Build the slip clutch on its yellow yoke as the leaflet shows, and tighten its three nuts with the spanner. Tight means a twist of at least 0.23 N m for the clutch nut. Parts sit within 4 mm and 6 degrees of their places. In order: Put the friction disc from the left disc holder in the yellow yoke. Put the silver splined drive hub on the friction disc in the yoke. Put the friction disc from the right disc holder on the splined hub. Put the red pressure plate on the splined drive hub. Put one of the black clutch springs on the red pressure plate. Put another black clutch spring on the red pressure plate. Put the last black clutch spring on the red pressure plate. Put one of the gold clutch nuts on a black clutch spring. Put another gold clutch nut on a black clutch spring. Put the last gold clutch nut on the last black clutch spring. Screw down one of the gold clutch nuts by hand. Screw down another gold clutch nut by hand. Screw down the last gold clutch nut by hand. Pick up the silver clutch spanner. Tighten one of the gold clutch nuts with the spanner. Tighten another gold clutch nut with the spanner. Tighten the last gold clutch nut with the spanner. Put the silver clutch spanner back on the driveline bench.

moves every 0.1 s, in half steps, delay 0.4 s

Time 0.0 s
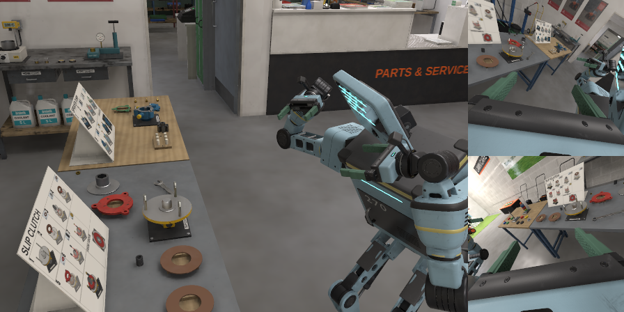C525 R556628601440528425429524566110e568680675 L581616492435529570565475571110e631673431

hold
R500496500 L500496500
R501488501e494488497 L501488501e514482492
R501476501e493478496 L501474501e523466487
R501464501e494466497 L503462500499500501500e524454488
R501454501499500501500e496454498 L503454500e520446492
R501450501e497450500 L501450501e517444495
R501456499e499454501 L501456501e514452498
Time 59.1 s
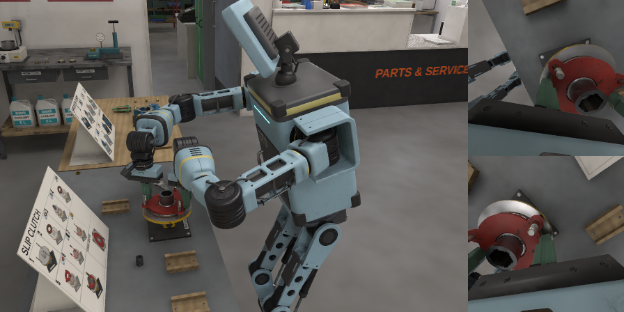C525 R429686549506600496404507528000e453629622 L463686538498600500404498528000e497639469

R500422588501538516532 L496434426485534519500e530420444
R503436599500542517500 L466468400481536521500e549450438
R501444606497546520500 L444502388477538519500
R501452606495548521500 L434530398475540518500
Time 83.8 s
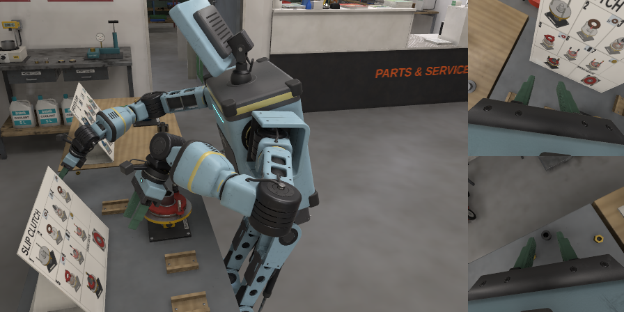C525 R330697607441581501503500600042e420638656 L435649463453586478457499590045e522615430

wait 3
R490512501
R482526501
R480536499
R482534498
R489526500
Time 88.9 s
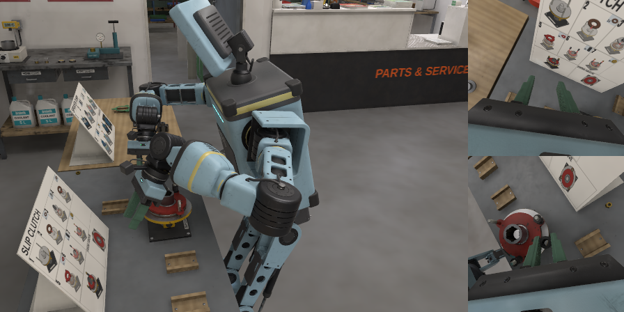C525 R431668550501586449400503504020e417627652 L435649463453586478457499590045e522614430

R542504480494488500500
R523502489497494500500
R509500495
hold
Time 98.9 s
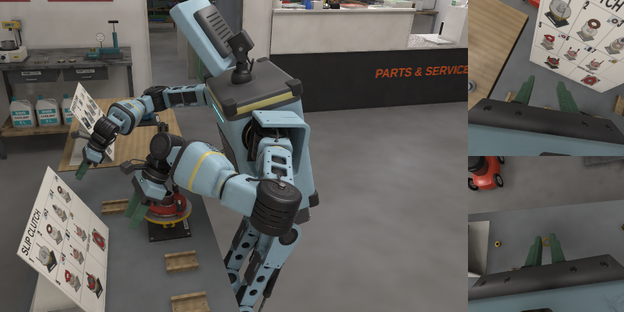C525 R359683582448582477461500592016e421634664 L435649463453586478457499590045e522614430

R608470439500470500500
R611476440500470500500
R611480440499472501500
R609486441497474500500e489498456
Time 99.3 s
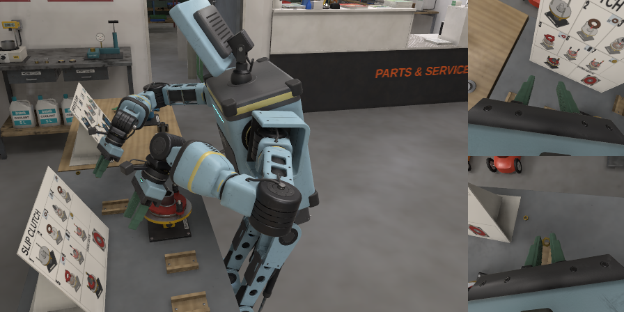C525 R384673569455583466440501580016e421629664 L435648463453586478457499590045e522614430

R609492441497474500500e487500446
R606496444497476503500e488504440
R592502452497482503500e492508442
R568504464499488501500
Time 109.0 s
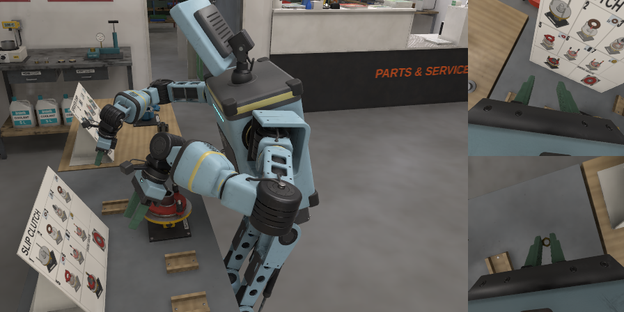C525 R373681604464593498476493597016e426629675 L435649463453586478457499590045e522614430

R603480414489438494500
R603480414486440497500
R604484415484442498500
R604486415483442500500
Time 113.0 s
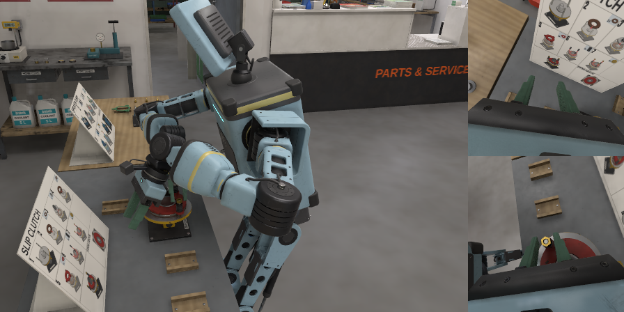C525 R458675529514581442403500477029e419641630 L435649463453586478457499590045e522614430

R379478521501510501500
R376494518501512501500
R375506519500514500500
R375516519500514500500
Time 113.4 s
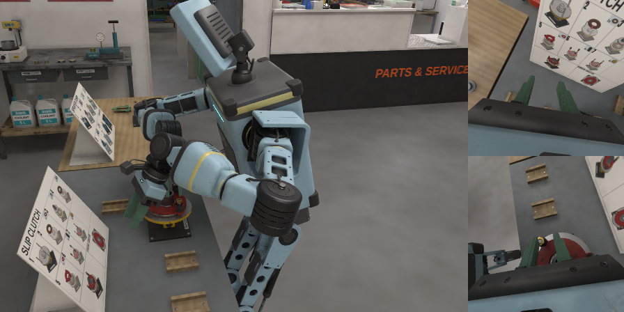C525 R448668530511580442402500480029e417635636 L435649463453586478457499590045e522615430

R375522519500514500500
R379530518500514500500
R381538519500516500500
R385550518500516500500
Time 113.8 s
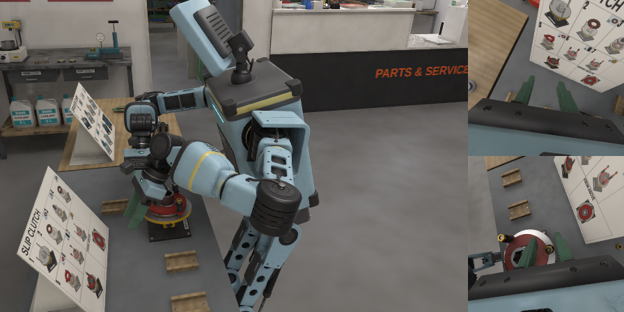C525 R421667535506581441401500489034e417634644 L435649463453586478457499590045e522614430

R388558518500514503500
R395568517500514503500
R406580514499514501500
R423580512499512501500
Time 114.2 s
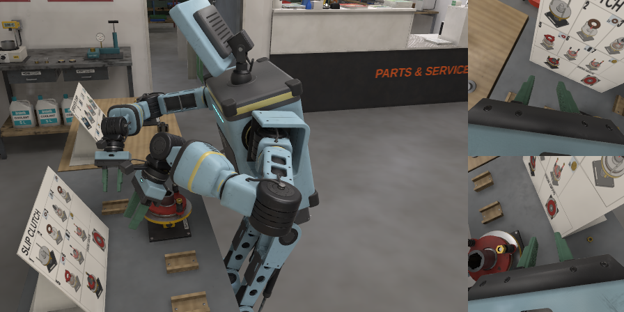C525 R395674539500581441400500500034e418637645 L435649463453586478457499590045e522614430

R445570508500508500500
R465550503501506501500
R482532501
R493516498
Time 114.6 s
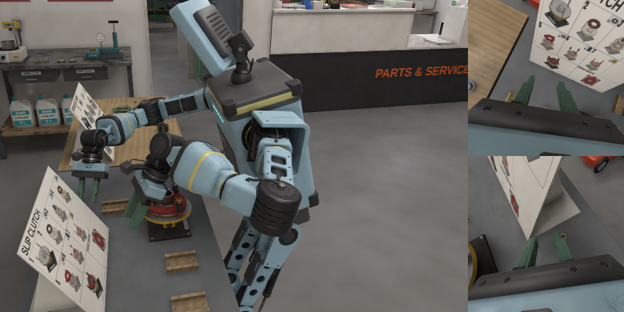C525 R376687543495581441400500509034e419642641 L435649463453586478457499590045e522614430

hold
R500500500
hold
hold
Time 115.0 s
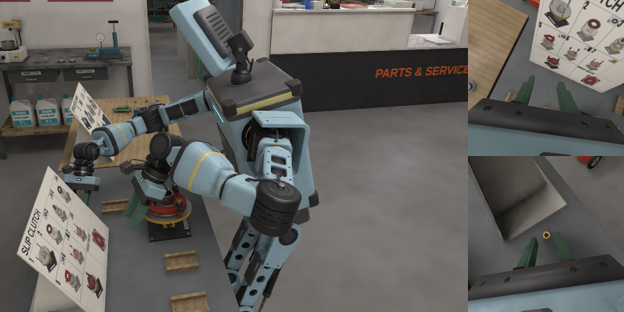C525 R367699544492581442401500513034e420647635 L435649463453586478457499590045e522614430

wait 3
R499510490
R499520482500498500500
R502528476
R501530477499498501500
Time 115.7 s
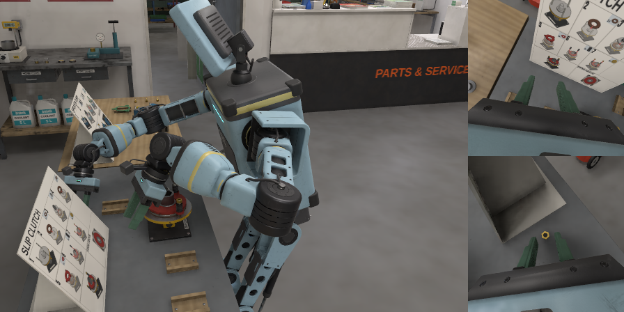C525 R367700544492581442401499513034e420647635 L435649463453586478457499590045e522614430

R502526487
R500516497500500500500
R500508500
R500506500
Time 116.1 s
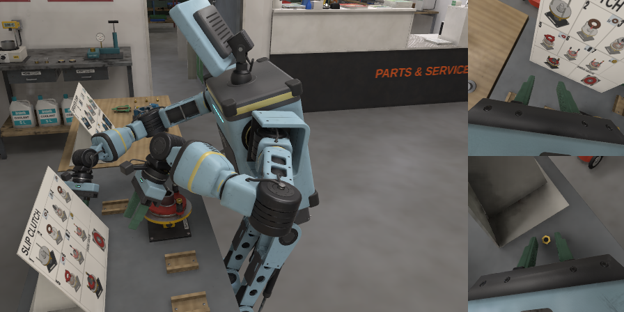C525 R367705540492581441401499512034e421649629 L435649463453586478457499590045e522614430

hold
hold
hold
R500500500500500500479
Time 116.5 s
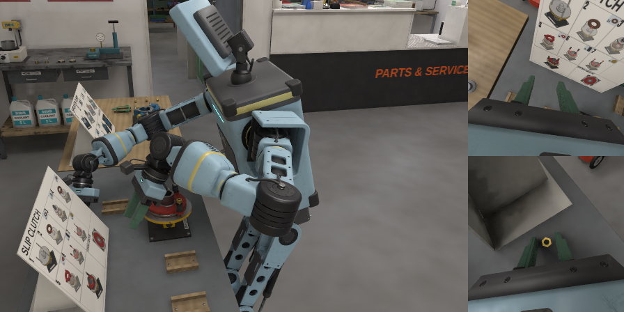C525 R367708539492581441401499512034e422650628 L435649463453586478457499590045e522614430

hold
hold
hold
hold
R500500500500500500496
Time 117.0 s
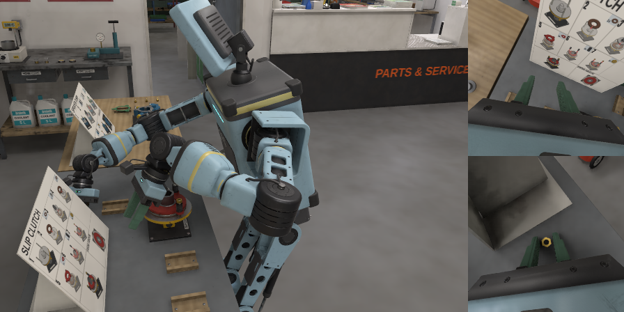C525 R367708539492581441401499512020e422650628 L435649463453586478457499590045e522614430

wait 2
R500488500
R503470503
R515440513500498500500
R536414524
R554408537499496499500
R565416546500494497500e495460588
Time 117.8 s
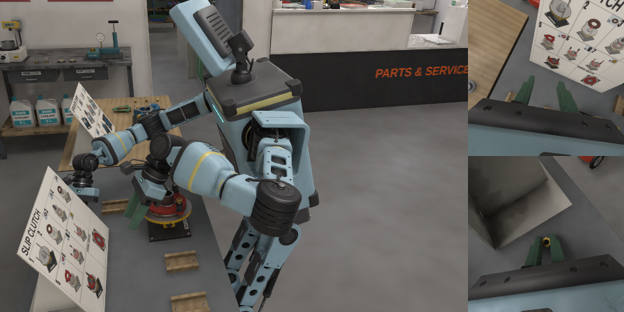C525 R367705539492581441401499512016e421649629 L435649463453586478457499590045e522614430

R573426552500494497500
R581434553
R585446558501494499500
R587452561
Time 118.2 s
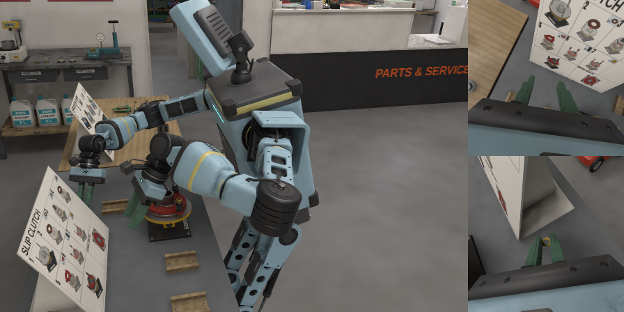C525 R375689545493580441401499510016e419644641 L435649463453586478457499590045e522614430

R592460562500494497500
R590470561499494499500
R576482552
R557492540
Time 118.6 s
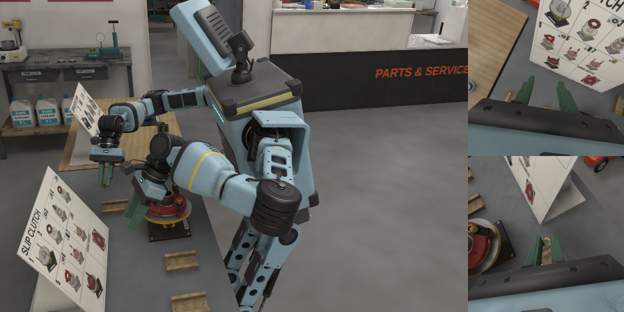C525 R395674559495581441400499506016e422636664 L435649463453586479457499590045e522614430

R539500527500498497500
R521502513
R510502505
hold
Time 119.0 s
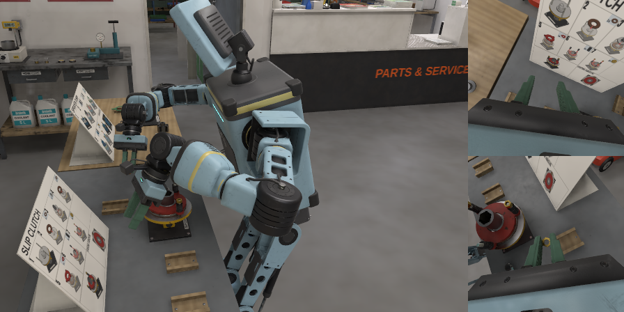C525 R411669570497580440400499504016e428634677 L435649463453586478457499590045e522614430

hold
hold
B496501500
B486506500
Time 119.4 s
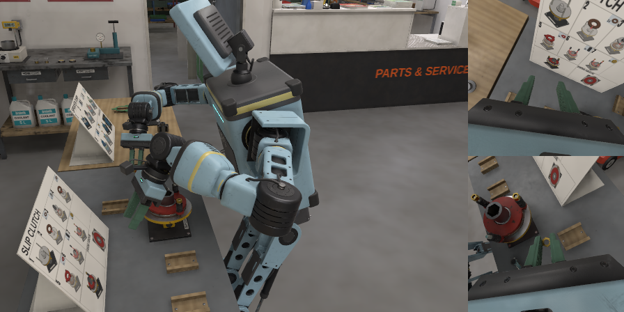C525 R414670571498580440400500503016e429634680 L435649463453586478457499590045e522614430

R503498500 B472512500
B459517500
B450520501
R507496499501500501500 B448521501
R499500501 B450520501
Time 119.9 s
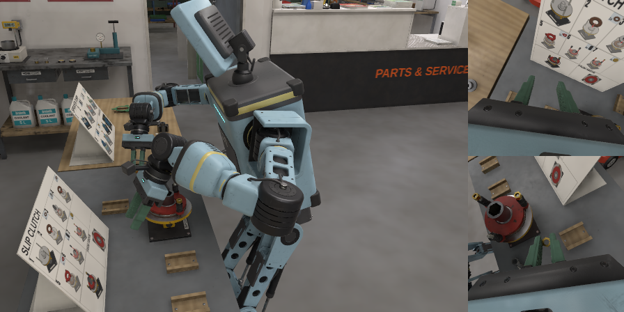C525 R417670571498580440400500503016e432634679 L438649463454586478457500590045e524614430

B458517500
B471512500
B486506500
hold
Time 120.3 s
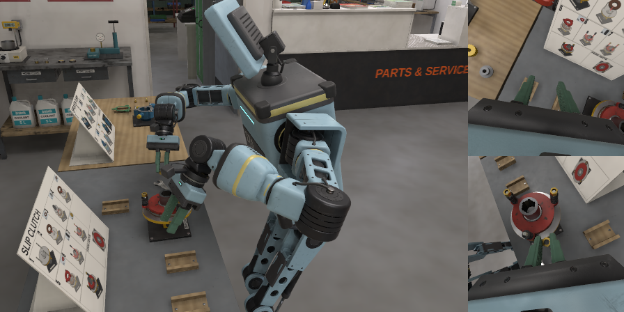C525 R441669567498581441400499503016e452634676 L463648459453586478457499590045e546614426

hold
hold
hold
hold
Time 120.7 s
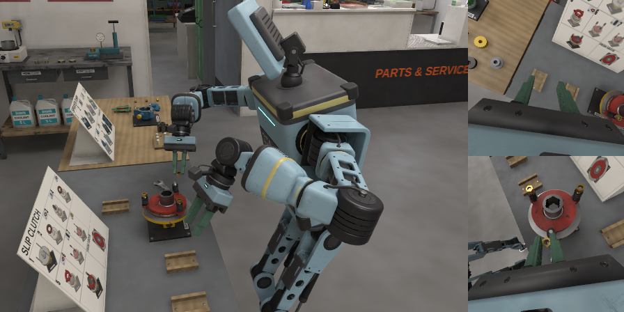C525 R453669565498581441400499503016e467634673 L474648457453586478457499590045e561614424

hold
hold
hold
hold
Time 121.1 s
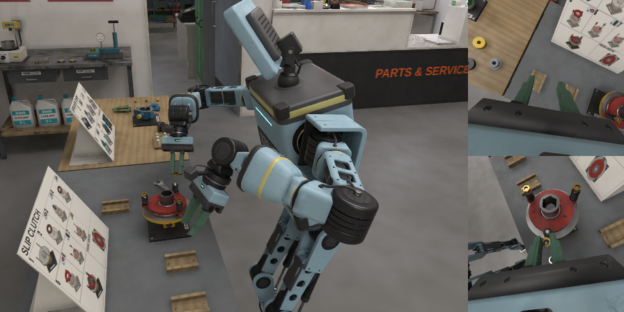C525 R451669565498581441400500503016e466634673 L473649457453586478457499590045e560614424

hold
hold
hold
R498500489
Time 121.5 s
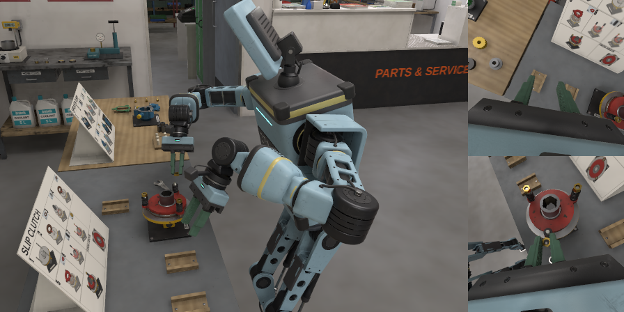C525 R452670565498581441400500503016e467634673 L473649457453586478457499590045e560614424

R496502476
R494506470
R494508473
R496510484
R500514494
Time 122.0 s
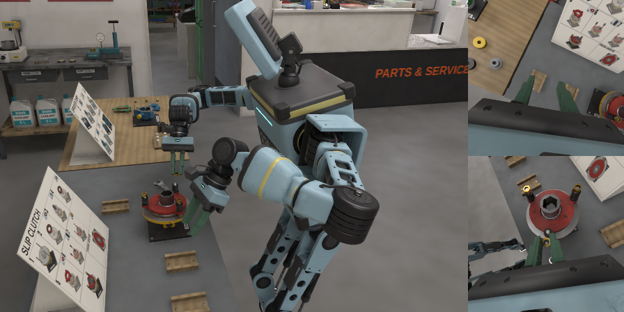C525 R451670565498581441400500503016e466634673 L473649457453586478457499590045e560614424

R500518500
R500518500
R500512500
hold
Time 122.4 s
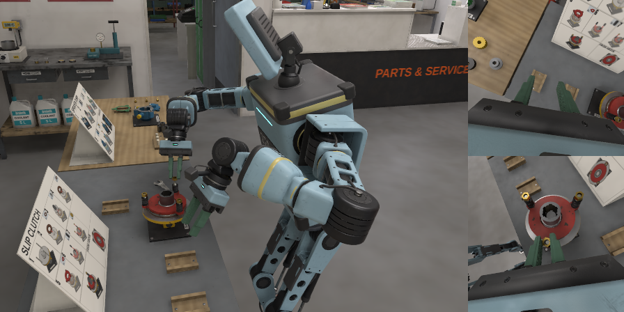C525 R450671559498581441400500503016e464636667 L473649457454586478457499590045e560614424

hold
R503502500500500500513
hold
hold
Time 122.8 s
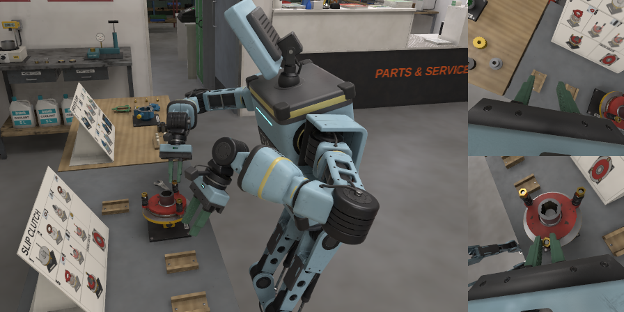C525 R450674559498581441400499503016e464637668 L473649457453586478457499590045e560614424

hold
R499492499
R499482499
R499480501510486507500
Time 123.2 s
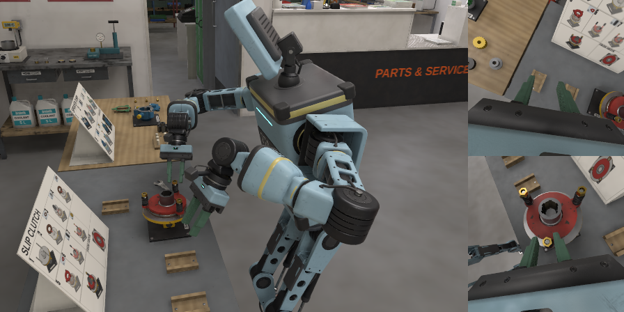C525 R450675559498581441400499503029e464637668 L473649457454586478457499590045e560614424

R500486506526464522500
R500492506540444531500
R500494503547430533500
R500498503550422527497
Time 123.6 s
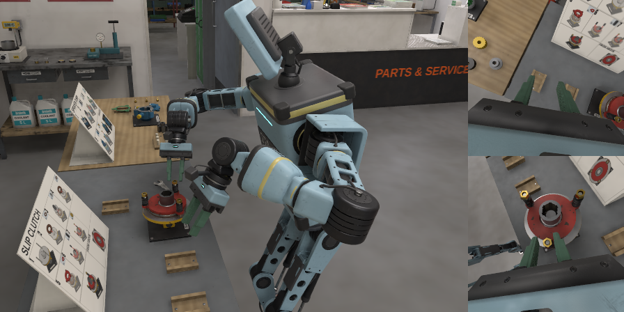C525 R450672559498582443400497499029e463635666 L473649457453586478457499590045e560614424

R500502503549420520500e473450413
R501504501545430513500
R500504503534446507500
R500506503521466502500
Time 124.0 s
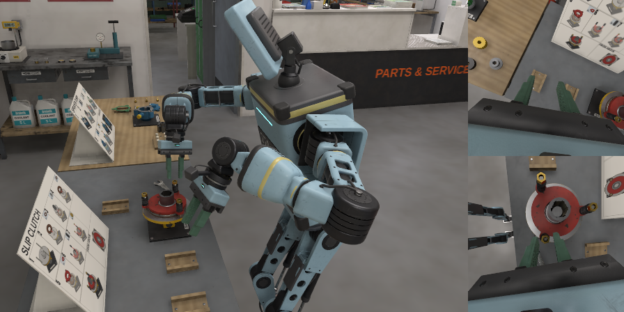C525 R451671560499595468411484456029e458629657 L473649457453586478457499590045e560614424

R500504503511482500500
R500502500504492502500
hold
R500500500500500500500
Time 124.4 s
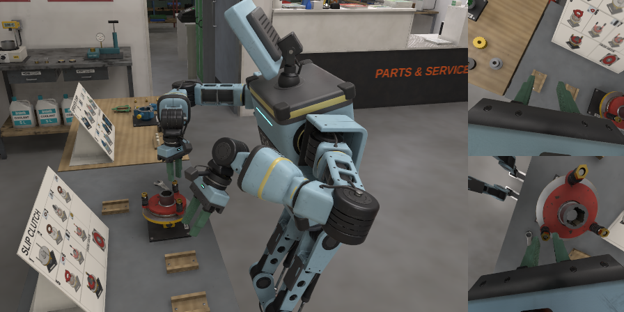C525 R451672560500600496443497418026e453620641 L473649457454586478457499590045e560614424

hold
hold
hold
hold
hold
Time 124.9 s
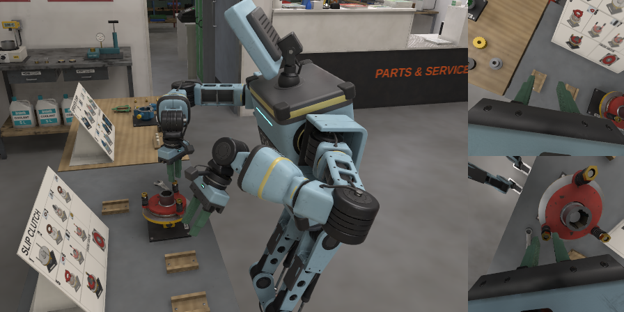C525 R451672561500600500447499415026e453620638 L473649457453586478457499590045e560614424

R500508500500498500500
R500514500500496500500
R500516500500496500500
R499514501500496500500
R499510501
R499506499500498500500
hold
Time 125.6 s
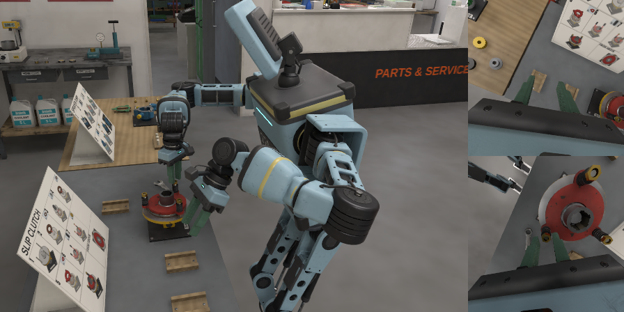C525 R451674560500600499449499414026e453621638 L473649457453586478457499590045e560614424

hold
R500500500500500500487
hold
hold
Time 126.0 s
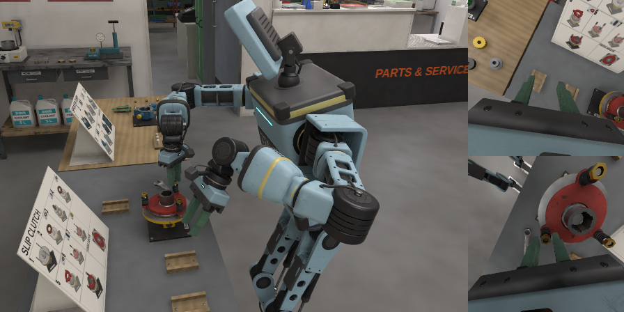C525 R451676560500600500451499413026e453622638 L473649457453586478457499590045e560614424

hold
R500500500500508500500
R500500500500546500500
R500500500500588500500
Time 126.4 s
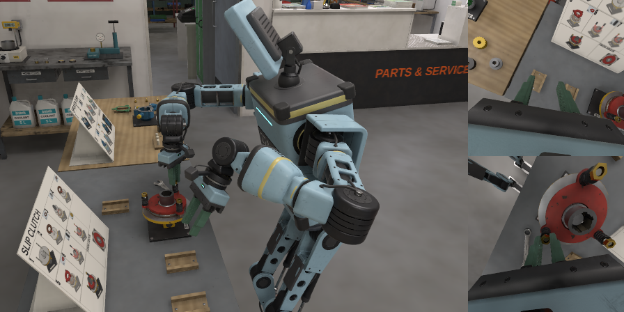C525 R451676561500600500451500413017e453622638 L473649457453586478457499590045e560614424

R500500500500606500500
R500500500499610501500
R500500500499612501500
R500500500500612500500e500500500
